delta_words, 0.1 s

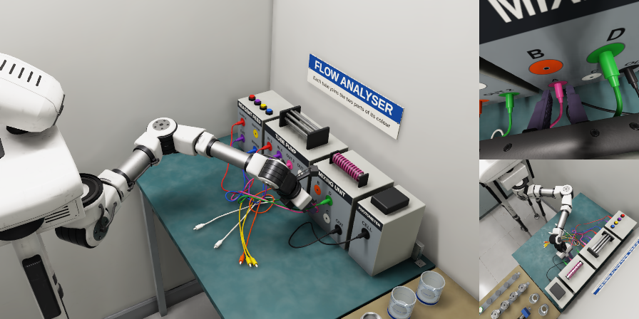R 209 958 1087, 53 79 30, 49 1 -87, 23. Base. Camera 1028, 0 58 81, 100 0 0

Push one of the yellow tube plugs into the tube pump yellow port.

R left 28 up 20 near 17 cw 3 B500500500
